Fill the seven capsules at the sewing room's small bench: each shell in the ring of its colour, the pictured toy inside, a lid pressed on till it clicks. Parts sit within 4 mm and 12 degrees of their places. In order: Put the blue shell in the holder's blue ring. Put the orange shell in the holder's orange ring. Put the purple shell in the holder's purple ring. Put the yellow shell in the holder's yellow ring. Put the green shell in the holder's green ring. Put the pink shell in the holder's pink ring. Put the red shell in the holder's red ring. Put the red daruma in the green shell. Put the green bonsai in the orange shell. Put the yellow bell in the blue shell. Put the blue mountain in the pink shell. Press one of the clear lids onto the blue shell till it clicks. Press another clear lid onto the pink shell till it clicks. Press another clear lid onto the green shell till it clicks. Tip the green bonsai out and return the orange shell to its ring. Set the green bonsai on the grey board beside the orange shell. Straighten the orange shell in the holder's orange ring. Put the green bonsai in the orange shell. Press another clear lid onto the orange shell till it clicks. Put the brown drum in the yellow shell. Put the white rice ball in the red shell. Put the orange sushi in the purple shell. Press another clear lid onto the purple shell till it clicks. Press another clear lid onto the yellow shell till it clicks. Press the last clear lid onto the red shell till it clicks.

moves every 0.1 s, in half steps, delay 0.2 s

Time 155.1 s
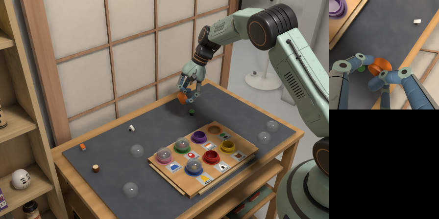C535 R518684531463592486428481566042t500470645i484491610m469522647e571587468

R518504485507520478500
R522508484505526479500
R522508484505528477500
R519510483503528478500
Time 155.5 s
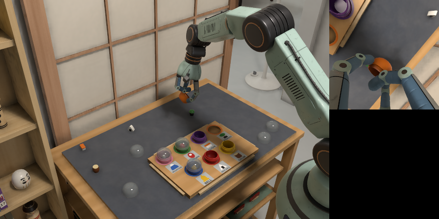C535 R519683530481598495430490571042t500470645i484491610m469522647e568585463

R520508485503526478500
R520508485501526478500
R518508485500528477500
R519508487498528477500
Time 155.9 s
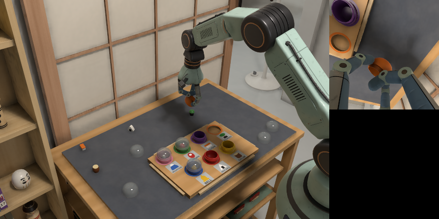C535 R524685526497600500445499583042t500470645i484491610m469522647e566584459

R517508488496526478500
R519508487496526478500
R519508487496526478500
R519508487495526479500
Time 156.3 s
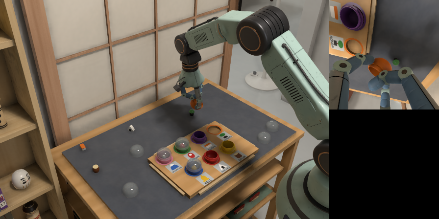C535 R530687523516599497466508594042t500470645i484491610m469522647e562587459

R519508487493528479500
R519508487491528480500
R519508487491526480500
R519510489491526480500
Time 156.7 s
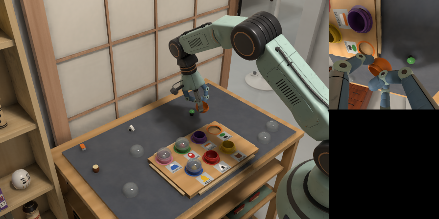C535 R534688520528595490485515598042t500470645i484491610m469522647e560591461

R519510489489526481500
R519510489487526481500
R521510488487528481500
R523510486486528484500
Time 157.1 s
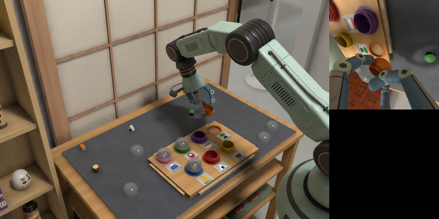C535 R539690517540588474510524597042t500470645i484491610m469522647e558600468

R523510486486526484500
R525510487484526484500
R523512488485524486500
R514520493491514493500
